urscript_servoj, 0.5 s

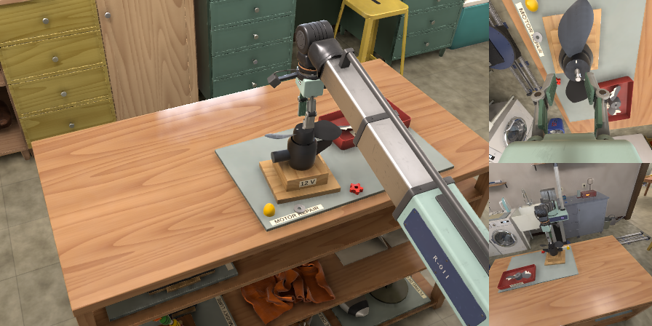R joints 2 105 158 158 0 -105 -79, 801 -25 241, 0 0 -100, 98 -22 0, 45. Torso joints 584. Base. Camera -148 598 1044, 69 -32 -65, -42 -91 1
servoj([0.0324, 1.8251, 0.158, 0.158, -0.0034, -1.8257, -1.3839])
rq_move(135)
set_torso([0.584])
set_base([0.000, 0.000, 0.0000])

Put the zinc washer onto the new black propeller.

servoj([-0.0357, 1.8009, 0.108, 0.109, 0.0054, -1.8000, -0.6221])
